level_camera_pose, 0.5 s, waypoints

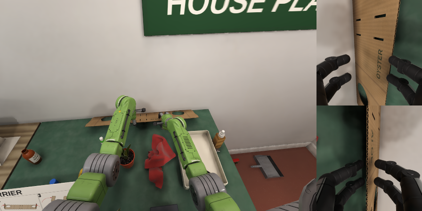R 29 746 605, -24 67 70, -11 -73 67, 18, tips 18 -16 147, 18 17 146, -18 16 147, -18 -16 147. L -168 713 605, -5 89 46, 9 46 -88, 65, tips 18 40 142, 18 -40 142, -18 -40 142, -18 40 142. Base. Head -6 45. Camera 1683, 0 71 70, 100 0 0
R507686401476567570489427567018t500500500i500500500m500500500r500500500 L458678401495589546509546412065t500500500i500500500m500500500r500500500 B500500500 E500500

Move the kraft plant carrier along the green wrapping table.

R507687401477568569489427568001t500509500i500491500m500489500r500511500 L458679403495588546509547412065r500485500
